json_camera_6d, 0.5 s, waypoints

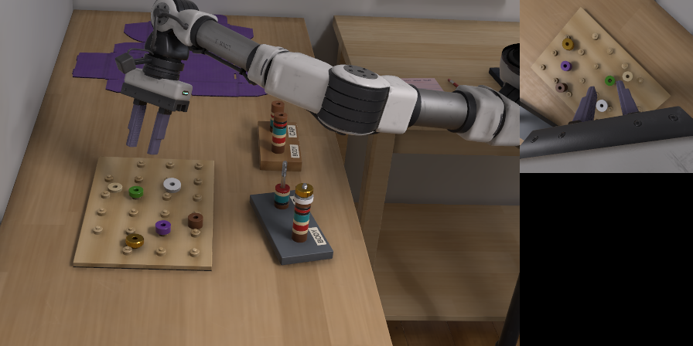R -201 -51 1495, -26 95 17, -85 -31 41, 35. Base. Camera 866, 6 -85 -52
{"arm": {"position": [-0.201, -0.051, 1.495], "rotation": [-0.447, 0.035, -0.894, -0.855, -0.312, 0.415], "gripper": 0.035}, "base": [0.000, 0.000, 0.000]}

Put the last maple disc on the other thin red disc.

{"arm": {"position": [-0.256, -0.014, 1.525], "rotation": [-0.321, 0.066, -0.945, -0.922, -0.249, 0.296], "gripper": 0.035}, "base": [-0.001, 0.000, 0.000]}
